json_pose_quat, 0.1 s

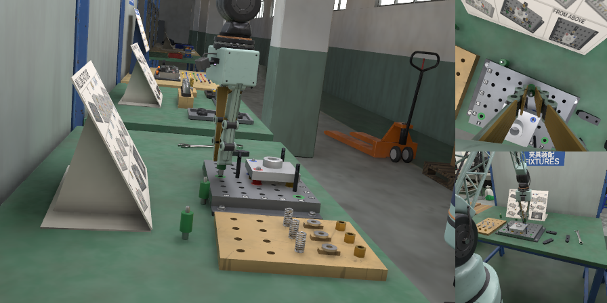R 810 110 79, 0 0 -100, 26 -97 0, 21. Camera 944 1317 351, -12 -97 -22, -99 10 10
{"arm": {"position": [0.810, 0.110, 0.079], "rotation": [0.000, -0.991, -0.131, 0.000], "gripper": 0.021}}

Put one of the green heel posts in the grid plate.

{"arm": {"position": [0.810, 0.110, 0.074], "rotation": [0.001, -0.991, -0.131, -0.001], "gripper": 0.017}}
